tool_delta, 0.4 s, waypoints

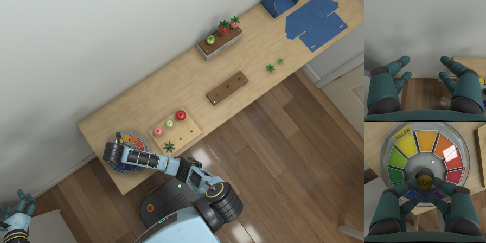R -243 1144 62, 0 100 0, 99 0 14, 24, tips 18 -20 131, 19 20 131, -19 12 129, -19 -11 129. L -559 890 -106, -48 58 66, 81 0 59, 58, tips 19 37 131, 19 -37 131, -19 -37 131, -19 37 131. Base. Camera 1213, 1 98 19, 100 -1 0

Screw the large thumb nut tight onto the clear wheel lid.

R500500500500501503497t501502500i500499500m500506502r500494502 L500501500500500500501t500500500i500500500m500499499r500501499 B500500500
